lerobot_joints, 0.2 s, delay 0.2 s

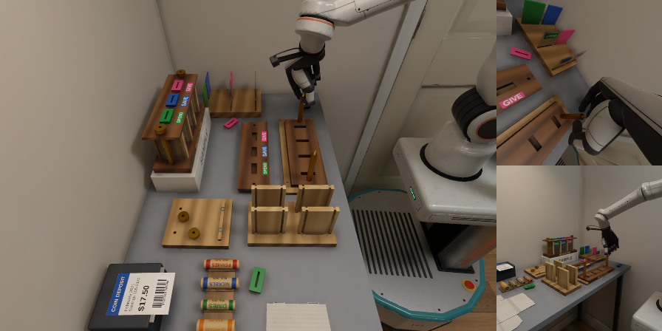R joints 4 6 108 -54 81 50, 517 -117 104, -28 10 -96, 33 -92 -19, 12, tips 25 43 155, 25 90 157, 9 62 105, -14 57 94, -30 55 84. Torso joints 377. Base. Camera 610 645 620, 9 -67 -73, -100 -9 -3
{"j1.pos": 3.5, "j2.pos": 5.8, "j3.pos": 108.1, "j4.pos": -53.9, "j5.pos": 81.4, "j6.pos": 50.2, "grip.pos": 9, "thumb_x.pos": 24.9, "thumb_y.pos": 43.3, "thumb_z.pos": 154.5, "index_x.pos": 24.7, "index_y.pos": 90.3, "index_z.pos": 156.6, "middle_x.pos": 9.2, "middle_y.pos": 62.0, "middle_z.pos": 105.2, "ring_x.pos": -13.8, "ring_y.pos": 56.8, "ring_z.pos": 93.5, "little_x.pos": -30.3, "little_y.pos": 55.3, "little_z.pos": 84.4, "t1.pos": 376.7, "forward.pos": 0.0, "left.pos": 0.0, "turn_left.pos": 0.0}

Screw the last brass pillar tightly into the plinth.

{"j1.pos": 7.5, "j2.pos": -3.7, "j3.pos": 118.8, "j4.pos": -39.8, "j5.pos": 53.2, "j6.pos": 15.9, "grip.pos": 8, "thumb_x.pos": 24.9, "thumb_y.pos": 42.5, "thumb_z.pos": 154.5, "index_x.pos": 24.5, "index_y.pos": 90.8, "index_z.pos": 156.7, "middle_x.pos": 9.2, "middle_y.pos": 62.1, "middle_z.pos": 105.4, "ring_x.pos": -13.9, "ring_y.pos": 57.5, "ring_z.pos": 93.6, "little_x.pos": -29.5, "little_y.pos": 55.2, "little_z.pos": 84.4, "t1.pos": 376.7, "forward.pos": 0.1, "left.pos": 0.0, "turn_left.pos": 0.0}
